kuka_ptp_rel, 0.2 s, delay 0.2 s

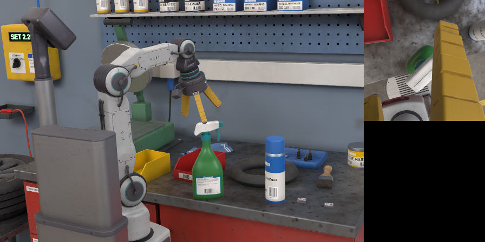R joints 26 -9 92 80 -27, 341 -135 1192, 26 -13 -96, 0 -99 13, 101. Torso joints 425. Camera -1217 -929 1630, 84 47 -25, 48 -88 -5

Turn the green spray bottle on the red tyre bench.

PTP_REL {A1 -0.07, A2 0.07, A3 1.83, A4 -1.90, A5 0.07}
GRIP(60.6)
